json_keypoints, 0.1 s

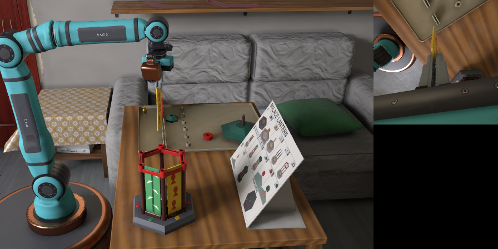R 522 110 298, 0 1 -100, 100 -3 0, 3. Base. Camera 944 -1379 931, -18 87 -46, 98 21 0
{"arm": {"points": [523.0, 109.3, 418.0, 511.0, 110.6, 298.1, 533.9, 109.9, 298.0]}, "base": [0.0, 0.0, 0.000]}

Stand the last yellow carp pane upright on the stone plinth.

{"arm": {"points": [533.6, 52.8, 439.6, 523.3, 54.4, 319.6, 543.0, 51.1, 319.5]}}
